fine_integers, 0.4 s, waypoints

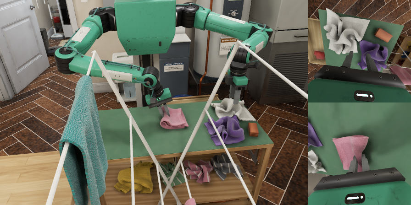R 559 43 878, 1 30 -95, -2 -95 -30, 13. L 600 343 960, 0 0 -100, 100 -2 0, 41. Base. Camera 1498 -81 1531, -85 7 -53, 10 99 -4
55940,4329,87797,-28386,231,-78,1301,59984,34336,96005,-22399,-22009,62,4087,0,0,0

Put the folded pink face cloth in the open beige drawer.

54833,5987,93099,-27990,240,-103,787,59959,34324,96020,-22396,-22008,54,4087,3,1,0
